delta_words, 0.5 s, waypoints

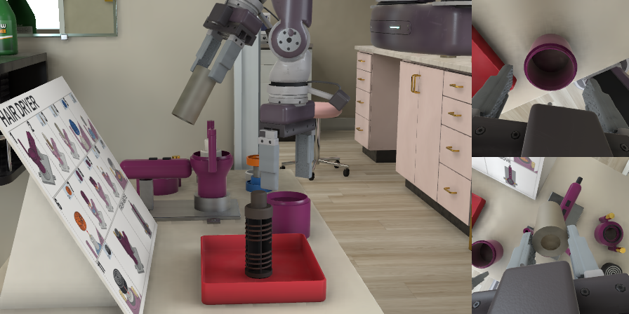R -50 98 1262, -47 85 -24, -63 -13 76, 44. L 83 260 1123, 0 100 0, 59 0 80, 94. Base. Camera 361, 0 20 98, 100 0 0

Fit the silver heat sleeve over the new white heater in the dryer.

R right 1 down 3 away 3 tipaway 10 ccw 4 tipright 17 close 8 L up 1 tipaway 0 open 1 B500500500
